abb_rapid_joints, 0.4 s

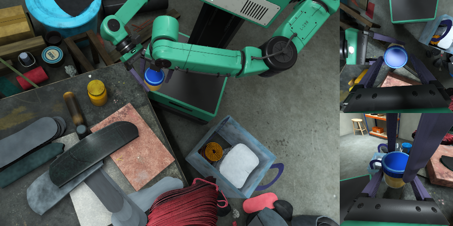R joints -24 18 20 99 -89 80 -95, 358 -159 48, 35 84 -41, 92 -38 0, 66. L joints 78 -12 -87 62 -103 89 -105, 357 -163 98, 0 0 -100, -2 100 0, 78. Torso joints 561. Camera 746 -107 832, -36 5 -93, -33 93 17
T_ROB_R: MoveAbsJ [-23.9,18.0,19.6,99.2,-89.5,80.3,-94.7], vmax, fine, tool0;
T_ROB_R: g_MoveTo 65.9;
T_ROB_L: MoveAbsJ [78.3,-11.7,-86.9,62.2,-102.7,89.5,-105.1], vmax, fine, tool0;
T_ROB_L: g_MoveTo 78.5;
Set_torso [561.4];

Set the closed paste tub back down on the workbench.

T_ROB_R: MoveAbsJ [-24.0,18.2,20.2,99.5,-89.2,80.1,-94.0], vmax, fine, tool0;
T_ROB_R: g_MoveTo 55.9;
T_ROB_L: MoveAbsJ [82.0,-4.2,-82.7,72.9,-100.9,89.8,-103.1], vmax, fine, tool0;
